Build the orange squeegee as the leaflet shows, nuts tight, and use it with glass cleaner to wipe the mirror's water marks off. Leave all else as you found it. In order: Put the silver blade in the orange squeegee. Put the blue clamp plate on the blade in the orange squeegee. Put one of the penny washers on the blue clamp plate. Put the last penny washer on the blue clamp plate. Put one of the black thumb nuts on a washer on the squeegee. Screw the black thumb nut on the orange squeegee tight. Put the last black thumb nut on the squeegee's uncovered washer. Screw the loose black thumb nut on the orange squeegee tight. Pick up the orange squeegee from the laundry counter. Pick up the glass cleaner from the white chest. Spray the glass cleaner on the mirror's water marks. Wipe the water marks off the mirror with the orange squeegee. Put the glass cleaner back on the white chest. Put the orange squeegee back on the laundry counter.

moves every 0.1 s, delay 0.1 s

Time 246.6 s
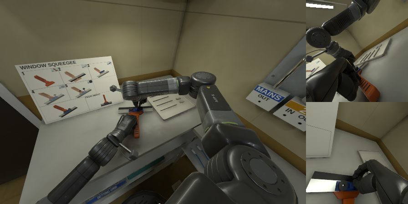C542 R484614366500600501528500596000t516543622i524558625m506558626r490540565l479539559e555554341 L486615332523578558472562427000t521456580i518455624m506456574r490460566l478461560e418614230 E461536

Rt499490503m500499500l500500501
Rt499484502i500504500m501504499
Rt499476501i500510500m501509499 Li499498500
Rt498468501i500515501m500515500 Li499497500
Rt498470500m500511500 Li499496501
Rt498475499i500506500 Li499495501
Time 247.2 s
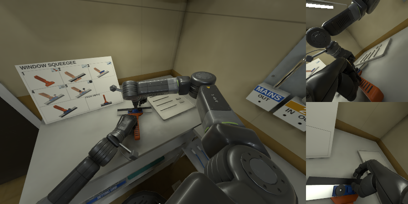C542 R484614366500600501528499596024t516528624i524567625m507567625r490540566l479539560e555554341 L486615332523578558472562427000t521456580i518455623m506456574r490460566l478461560e418614230 E461536

Rt498482499 Li499495501
R499499498t498489499 Li499494501
R499493498t498494500 Li498494501
R499487497t497498501 Li498493501
R500484498t499506501 Li498492501
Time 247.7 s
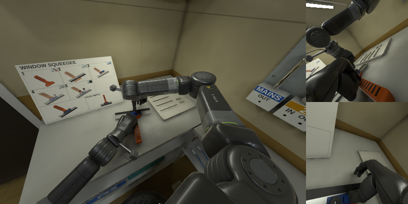C542 R484613365500600500528500596050t515507623i524573625m506573625r490540566l479539560e555553341 L486615332523578558472562427000t521456580i517453624m506456574r490460566l478461560e418614230 E461536

R500486499t501513501 Li498492501
Rt501512500
Rt501508500
hold
hold
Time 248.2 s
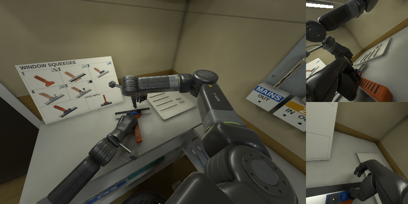C542 R484608365500600500527500596038t515520624i524573625m506573625r490540566l479539560e556552341 L486615332522579558472562427000t521456580i517449625m506456574r490460566l478461560e418614230 E461536

hold
L501495496500502500500
L501491492500504500500
L502492487499507501500i499498500
L503496484499508501500i500502500
L503502486499507501500i500503499
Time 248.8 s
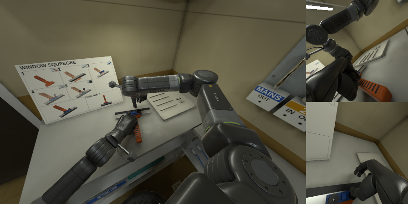C542 R484608365500600500527500596038t515520624i524573625m506573625r490540566l479539560e556552341 L486613330525579556468561428000t521456580i517449625m506456574r490460566l478461560e414611230 E461536

L502506490499504500500
L501509495i500501500
L500510498500501500500
L499512499i500502500
L499515499
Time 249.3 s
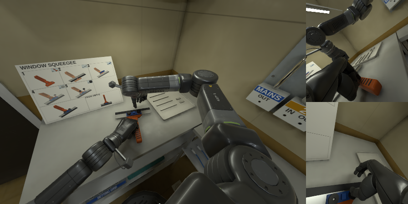C542 R484608365500600500527500596038t515520624i524573625m506573625r490540566l479539560e556552341 L487615326528579554463561430000t521456580i517451625m506456574r490460566l478461560e411610228 E461536

L500516500
L500515501i500503499
hold
Li501505499
R500499501500496500500t500501500i500499500m500499500
